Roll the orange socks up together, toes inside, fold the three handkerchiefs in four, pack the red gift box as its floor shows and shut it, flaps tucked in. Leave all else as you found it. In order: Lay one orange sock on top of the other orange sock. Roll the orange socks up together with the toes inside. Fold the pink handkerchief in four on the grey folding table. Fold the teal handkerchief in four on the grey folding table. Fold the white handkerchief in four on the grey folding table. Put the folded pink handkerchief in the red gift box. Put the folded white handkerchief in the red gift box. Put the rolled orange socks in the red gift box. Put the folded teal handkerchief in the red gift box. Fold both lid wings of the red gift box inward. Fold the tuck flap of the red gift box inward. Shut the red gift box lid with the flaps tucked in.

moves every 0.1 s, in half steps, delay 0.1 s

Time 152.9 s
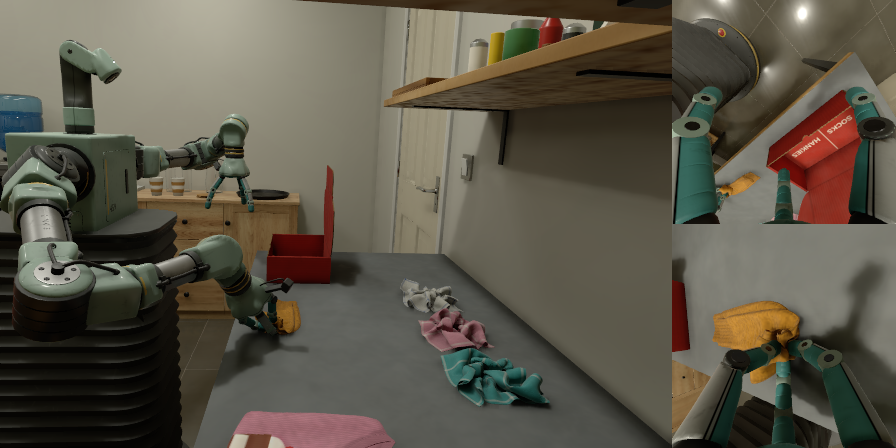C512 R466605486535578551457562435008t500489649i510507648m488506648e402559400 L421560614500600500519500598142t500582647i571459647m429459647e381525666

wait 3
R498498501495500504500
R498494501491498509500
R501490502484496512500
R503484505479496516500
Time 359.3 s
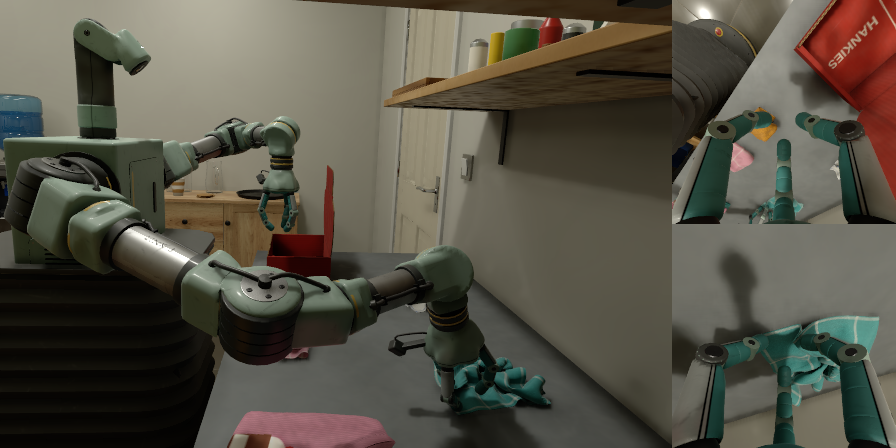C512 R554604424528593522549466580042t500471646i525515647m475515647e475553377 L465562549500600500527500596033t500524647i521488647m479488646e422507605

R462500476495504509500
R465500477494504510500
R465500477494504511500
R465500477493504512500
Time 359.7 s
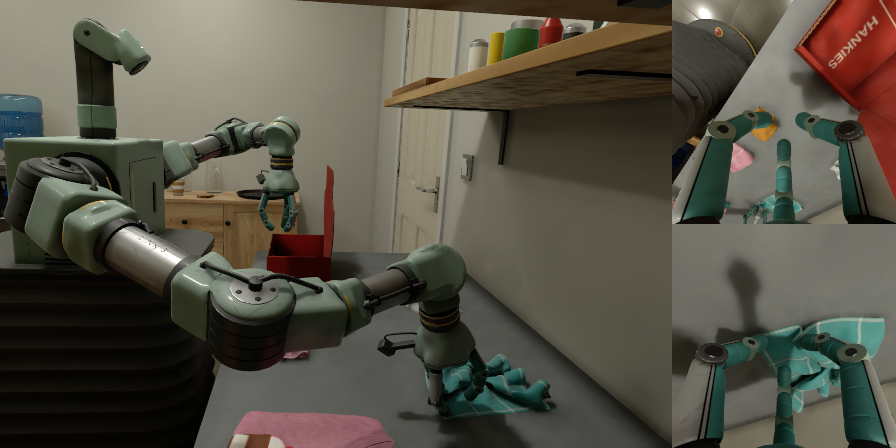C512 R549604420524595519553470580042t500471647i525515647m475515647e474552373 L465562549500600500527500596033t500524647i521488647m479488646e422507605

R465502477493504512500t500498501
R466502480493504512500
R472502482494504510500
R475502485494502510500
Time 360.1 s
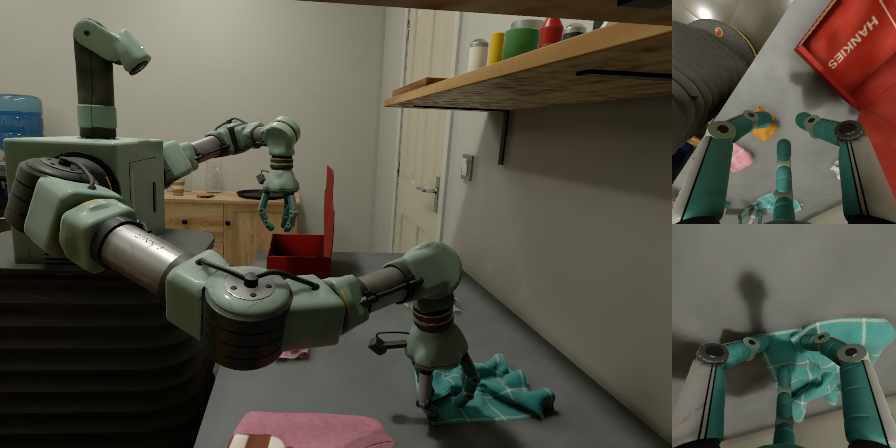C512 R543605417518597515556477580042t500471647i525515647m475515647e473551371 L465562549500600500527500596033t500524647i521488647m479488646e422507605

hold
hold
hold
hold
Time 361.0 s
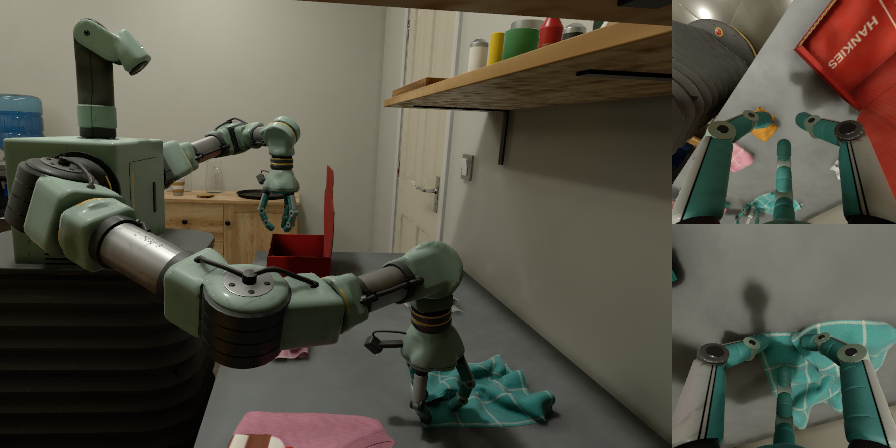C512 R541605415514598515558479579042t500471647i525515647m475515647e472550370 L465562549500600500527500596033t500524647i521488647m479488646e422507605

R500494491537500507500
R501494488542502509500
R501494479537502507500
R500496471528504507500
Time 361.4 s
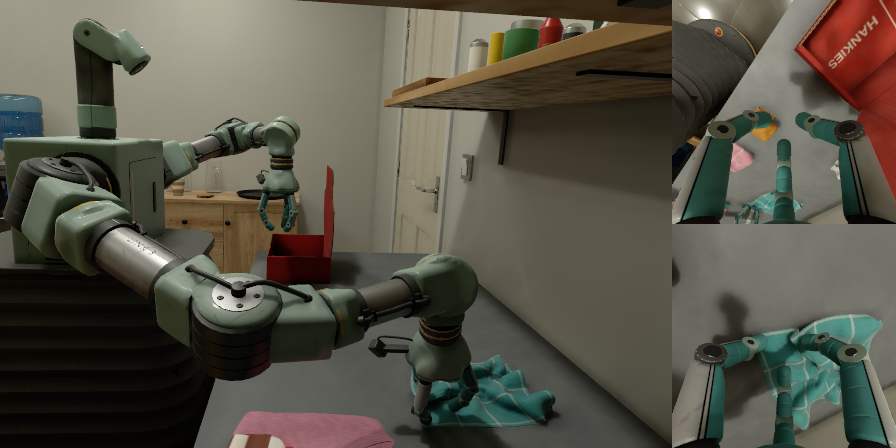C512 R541604415510594533559468574043t500470646i525515647m475515647e470552368 L465562549500600500527500596033t500524647i521488647m479488646e422507605

R501496464516506506500
R501498460
R500498458504504503500
R499498456501504502500t500499501
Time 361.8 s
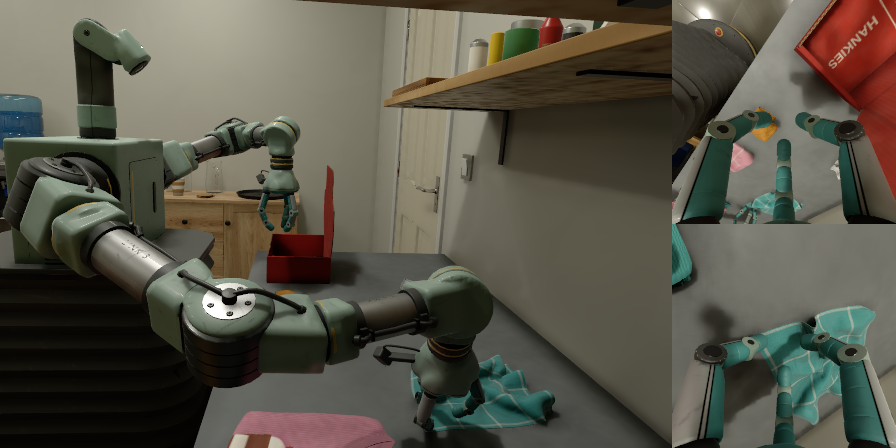C512 R542604410508591542562463569043t500470646i525515647m475515647e469553366 L465562549500600500527500596033t500524647i521488647m479488646e422507605

R498500454498504501500
R498500454497504499500
R498500459495504498500
R498498463492504497500
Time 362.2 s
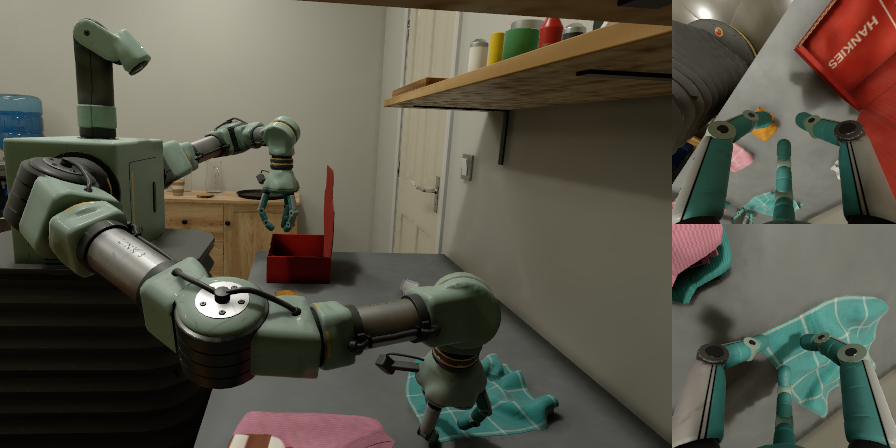C512 R542604403508591541563463568042t500472647i525515647m475515647e468552363 L465562549500600500527500596033t500524647i521488647m479488646e422507605

R499498470492502497500
R498498477492502497500t500497501
R498498486
hold
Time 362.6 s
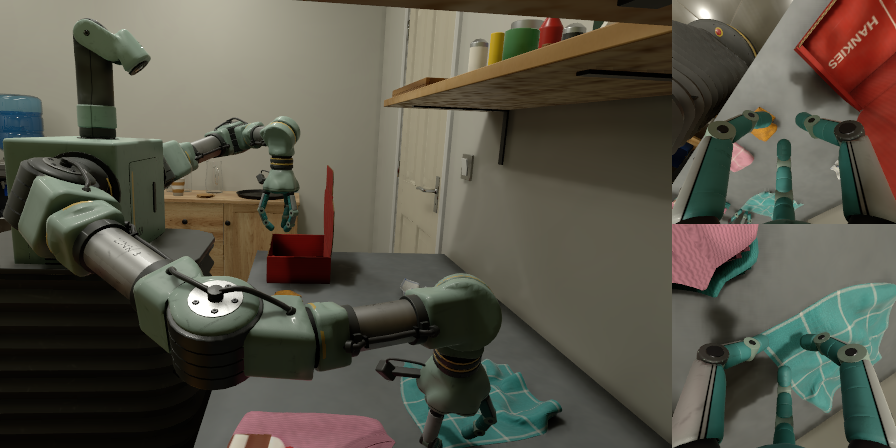C512 R542604398510592537564466569042t500472647i525515647m475515647e467551361 L465562549500600500527500596033t500524647i521488647m479488646e422507605

hold
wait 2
R497500499496498500500
R498500501491496500500t500497501
R497502504485492501500
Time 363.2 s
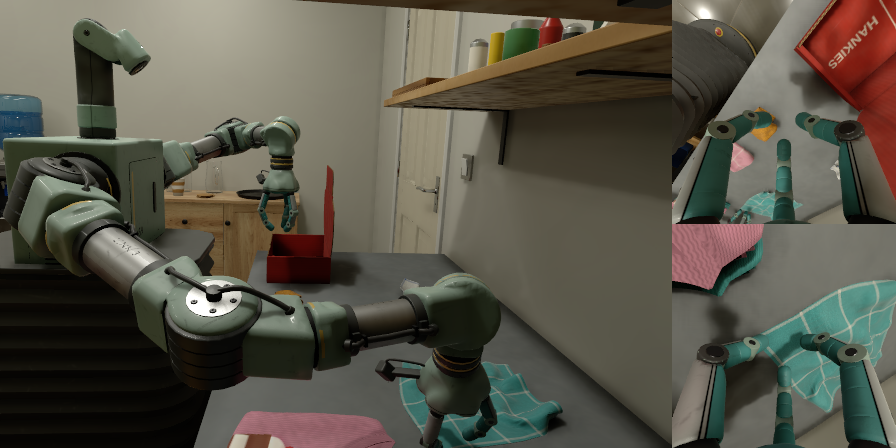C512 R542604398510593536564466569042t500471647i525515647m475515647e466551361 L465562549500600500527500596033t500524647i521488647m479488646e422507605

R498502505479490503500
R496504506475488503500t500497500
R496504506471488505500
R496506506469486506500
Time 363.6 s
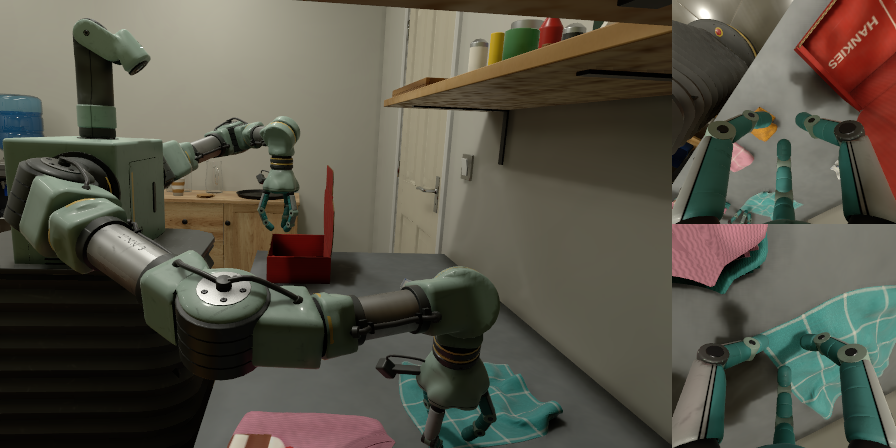C512 R542604398508596527561474575042t500471647i525515647m475515647e469549363 L465562549500600500527500596033t500524647i521488647m479488646e422507605

R494504507469486506500
R497504508469486506500
R496504506472486506500t500497501
R496504506477488507500t500497501
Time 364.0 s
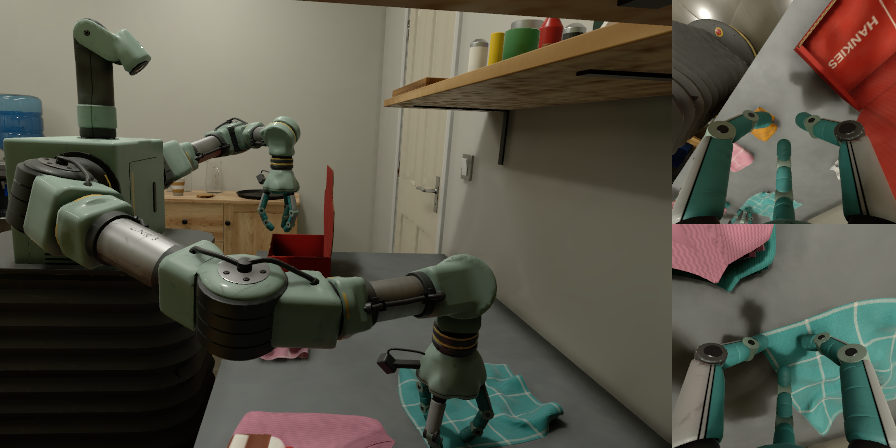C512 R541606399504599512556488582042t500471646i525515647m475515647e472546368 L465562549500600500527500596033t500524647i521488647m479488646e422507605

R497502504482492504500
hold
Rt500498501
Rt500499501m500499500
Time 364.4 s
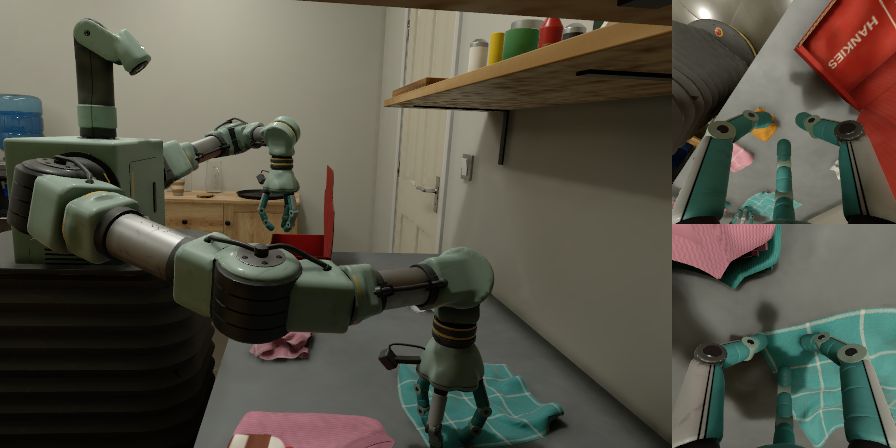C512 R541606399501600501552499585043t500470647i525515647m475515647e475544372 L465562549500600500527500596033t500524647i521488647m479488646e422507605

hold
Rt500500501
hold
Rt500505500i497498500m504497500
Rt500507499i496497500m505497500
R498502501t500508499i496497500m505497500
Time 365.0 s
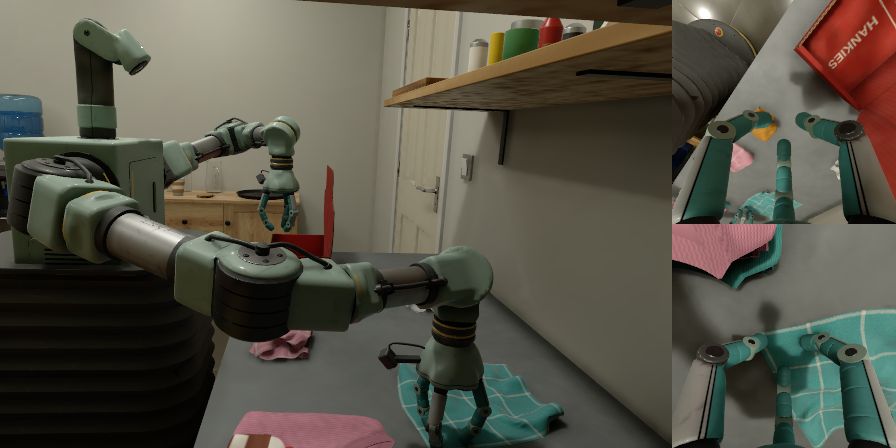C512 R541606399500600500552500586042t500470648i525515647m476514647e475543372 L465562549500600500527500596033t500524647i521488647m479488646e422507605

R498502501t500507499i496498500m505497500
Rt500506500i496498500m505497500
R496502500t500505500i496498500m505498500
Rt500505500i496498500m506498500
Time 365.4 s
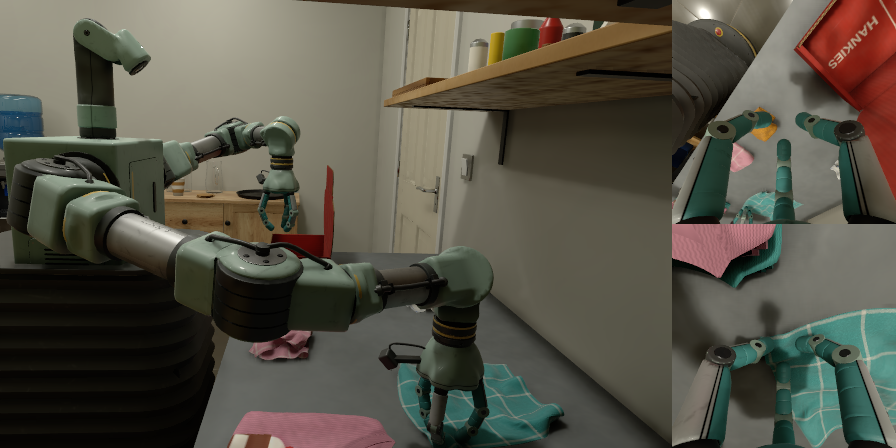C512 R541606399501600500551500586028t500479647i520511647m481510647e475543372 L465562549500600500527500596033t500524647i521488647m479488646e422507605

Rt500506500i496497500m506497500
R496504500t500506500i495497500m506497500
Rt500506500i495497500m506497499
Rt500506500i495497500m506497499
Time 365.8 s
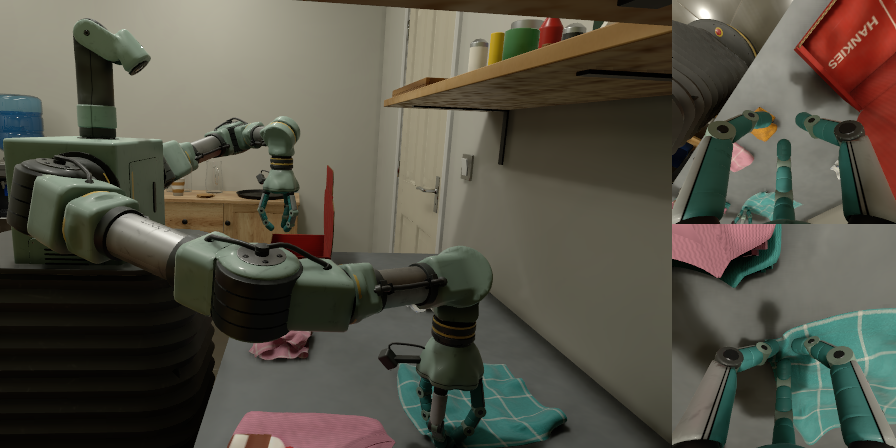C512 R541606399501600500551499586016t500486647i516509647m485508647e475544372 L465562549500600500527500596033t500524647i521488647m479488646e422507605

Rt500506500i495497500m501500500
Rt500506500i495497500m499501500
Rt500506500i495497500
R499504498t500507499i495497499
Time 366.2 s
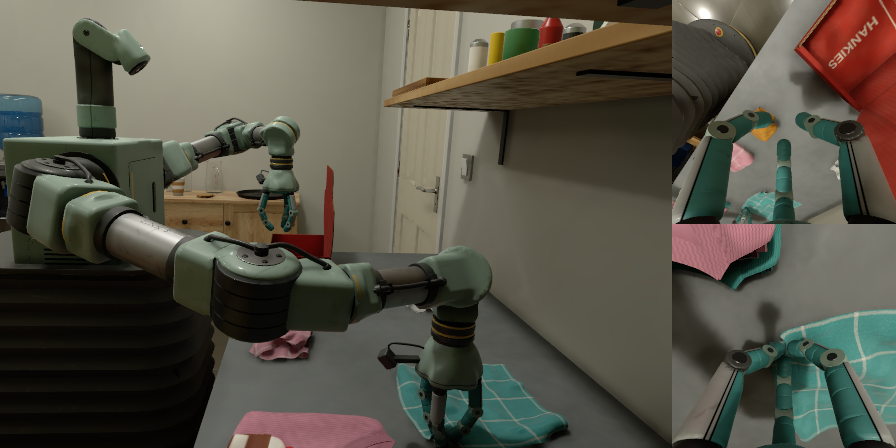C512 R541606399501600500551500586007t500492647i511507647m489507647e475544372 L465562549501600500527500596033t500524647i521488647m479488646e422507605

R499504498t500505497i494496497m506496498
R499504498t500512493i486491491m514491493
Rt500517489i479487485m521487487
Rt500518489i478486484m521487486
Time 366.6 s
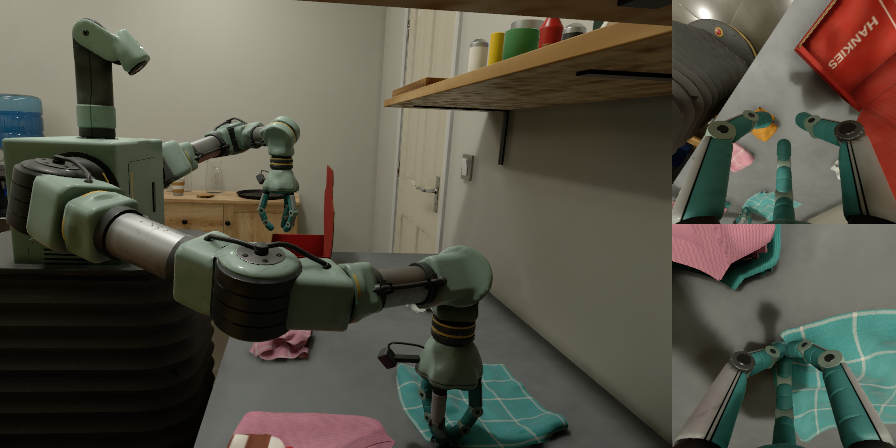C512 R541606400500600500551500586003t500494647i509506647m490507647e475543372 L465562549500600500527500596033t500524647i521488647m479488646e422507605

hold
hold
hold
hold
hold
hold
R496504497
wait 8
L502498486500496500500t500504500i503498500m497498500
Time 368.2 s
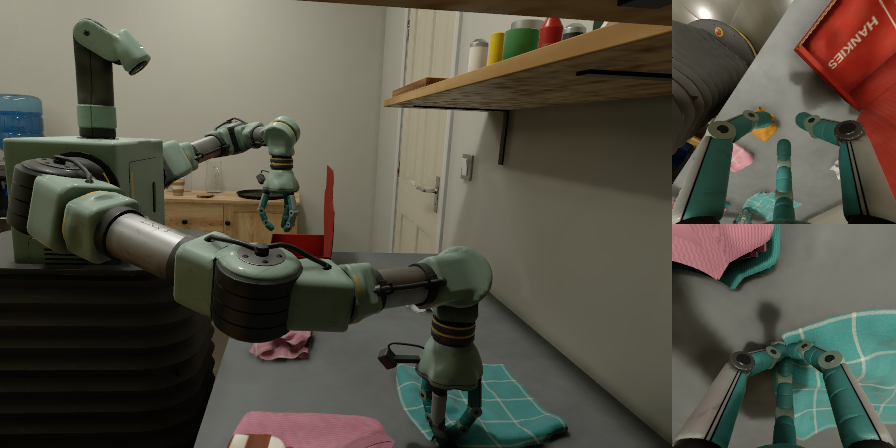C512 R541606400501600500551499586001t500495647i508507647m492506646e475544372 L465562549500600500527500596033t500524647i521488647m479488646e422507605

L506498471499492498500
L511498448499484498500
L517498432499480498500
L524500416498474496500
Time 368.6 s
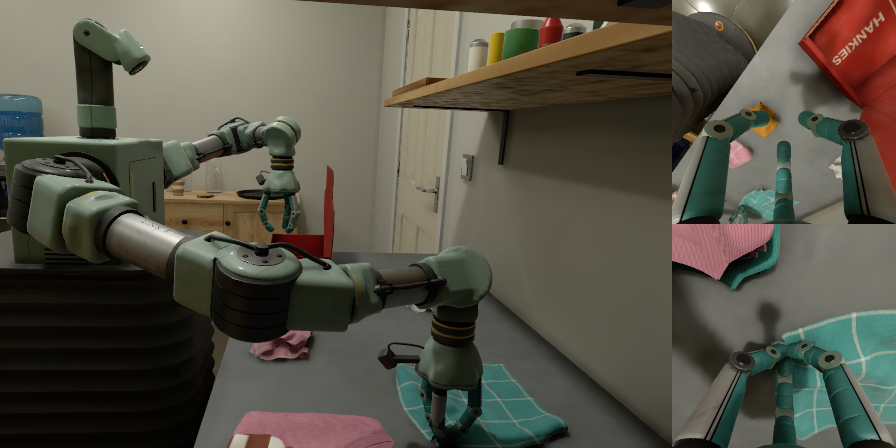C512 R541606400501600500551499586001t500495647i508507647m492507646e475544372 L466562545501600500522500597039t500528647i524486647m476486646e425507603

L530500404498472496500
L532502399497468495500
L535502395496468495500
L537504396495468494500
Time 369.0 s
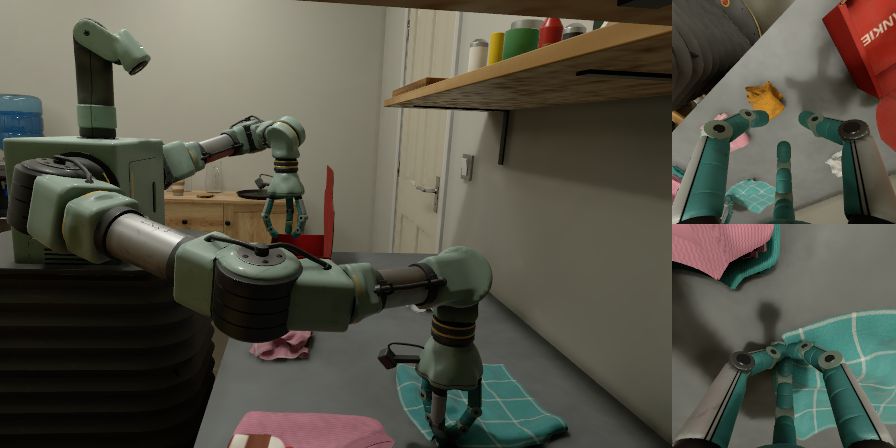C512 R541606400501600500551499586001t500495647i508507647m492507646e475544372 L471563531503600499507500600040t500528647i524486647m476486646e437505596

L540504397495468494500e583498428
L543504398493468494500e578500426
L544506400493468494500
L547508403492468493500
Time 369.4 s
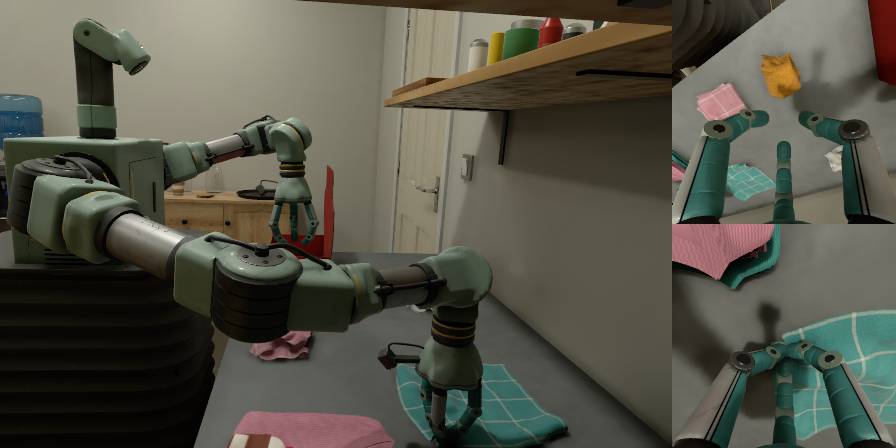C512 R541606400501600500551499586001t500495647i508507647m492507646e475544372 L477563517506600498492503600040t500528647i524486647m476486646e451505585

L548512405492470493500
L551516407491470491500
L555520410489470492500
L558524413489472492500
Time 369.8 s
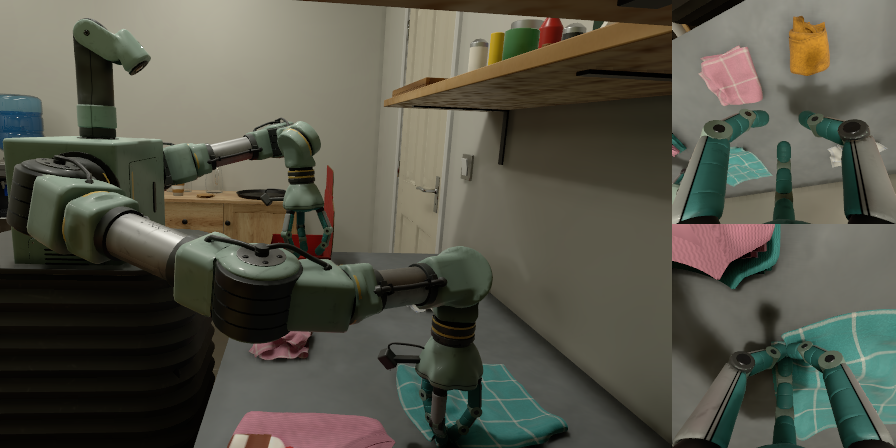C512 R541606400501600500551499586001t500495647i508507647m492507646e475544372 L486566500511599495474508596040t500528647i524486647m476486646e461506573

L559528415489472490500
L560530416489474490500
L561534418487474491500
L562536420487474491500e537560434
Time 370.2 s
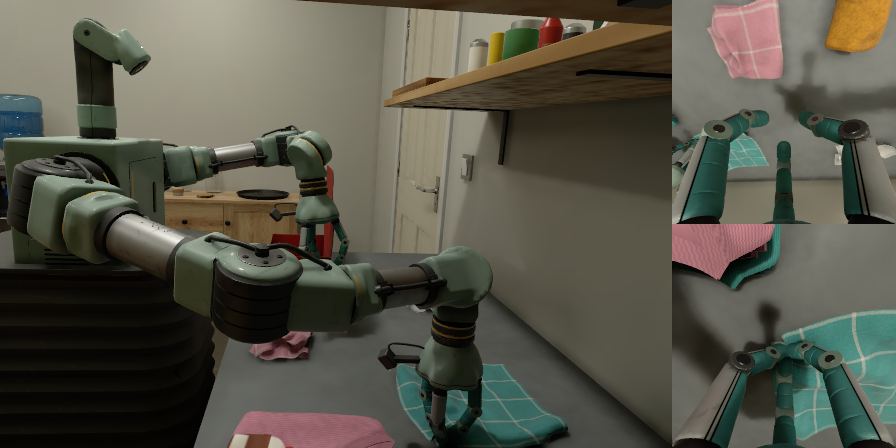C512 R541606400501600500551499586001t500495647i508507647m492507646e475544372 L495570487516598491461515591040t500528647i524486647m476486646e469511562

L563536422487474491500e536586435
L561538423487474491500e534602431
L561538423487476491500e526608428
L559542424487476491500e519610427
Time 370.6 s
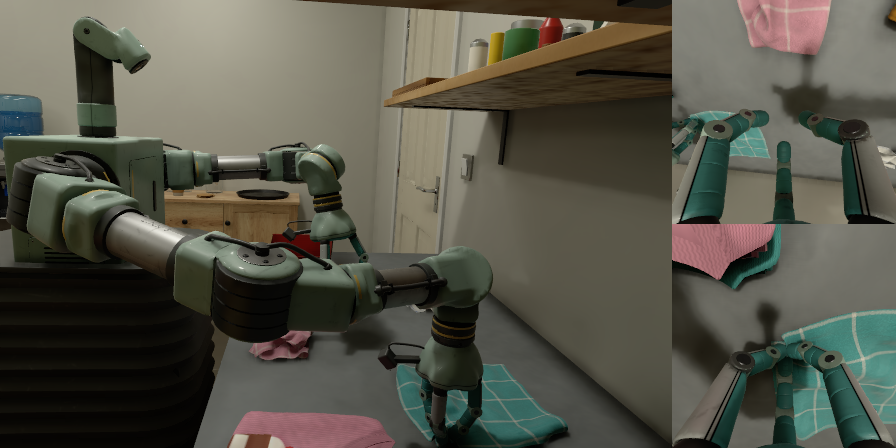C512 R541606399501600500551499586001t500495647i508507647m492507646e475543372 L505576474522597487450523583040t500528647i524486647m476486646e474522551

L560544425487478491500e513604423
L561546427487478491500e506598424
L560550430487478491500e500594425
L558550435487480491500e496584427
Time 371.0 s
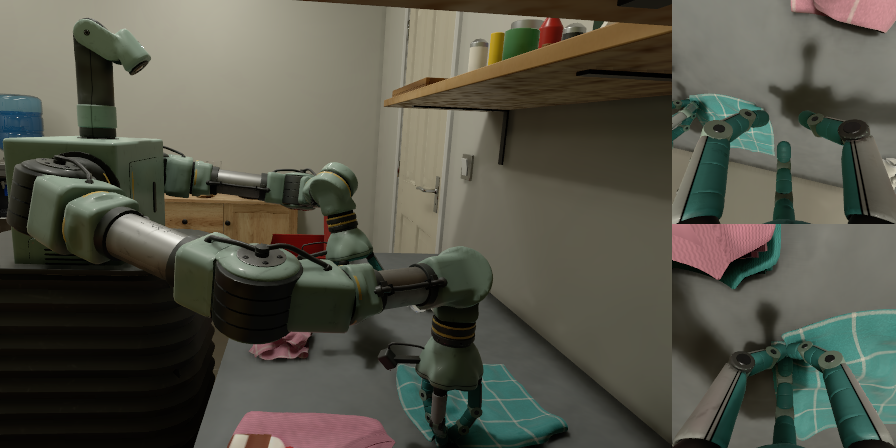C512 R541606399501600501551499586001t500495647i508507647m492507646e475543372 L515583463528595483441530575040t500528647i524486647m476486646e477537540

L552546442487482491500e493576433
L542538454489486492500e492560444
L532530465492490493500e490550456
L518518478
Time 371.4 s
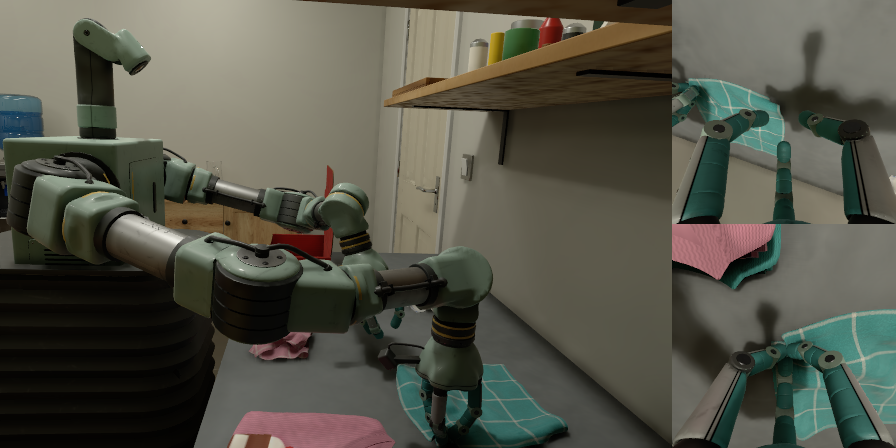C512 R541606399501600501551499586001t500495647i508507647m492507646e475544372 L523590453533592480436537567040t500528647i524486647m476486646e476549529

hold
L503502496
hold
hold
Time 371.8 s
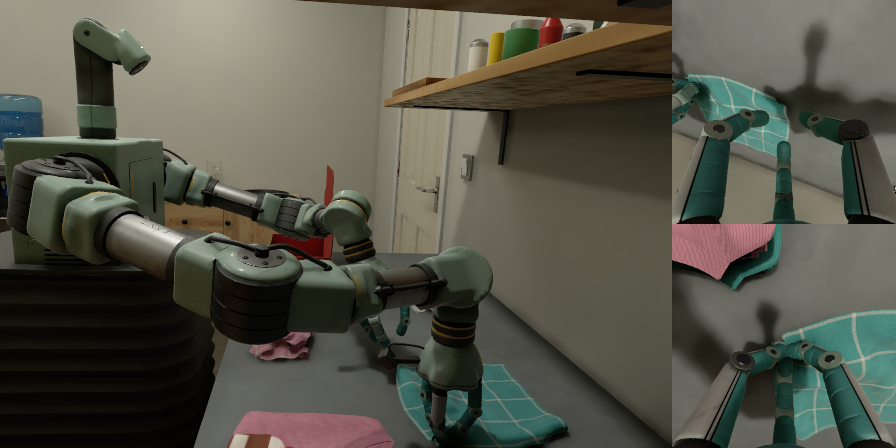C512 R541606399501600501551499586001t500495647i508507647m492507646e475544372 L525592451535591480435539565040t500528647i524486647m476486646e475553526

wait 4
L499496503
hold
hold
L504498498
L510498493498502501500
L519500484499504503500
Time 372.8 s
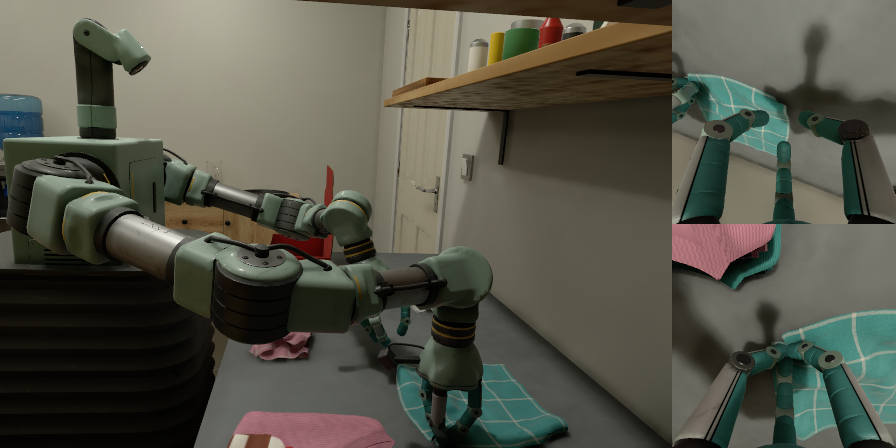C512 R541606399501600501551499586001t500495647i508507647m492507646e475544372 L526592451535591480435539565040t500528647i524486647m476486646e475553525

L527504476500506504500
L535510470502508504500
L538516469502508504500
L538522469501508502500
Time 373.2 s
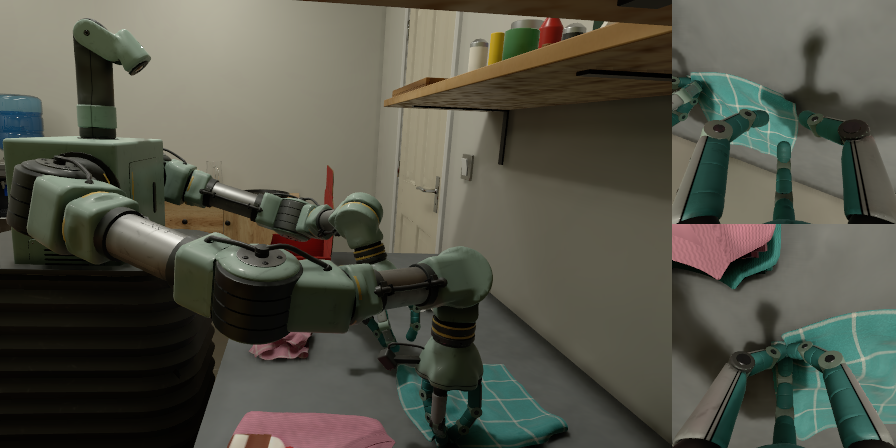C512 R541606399501600501551499586001t500495647i508507647m492507646e475544372 L530593448532592479437538567040t500528647i524486647m476486646e476552521

L537528471501506502500
L531534477500504500500
L523538483
L515534489
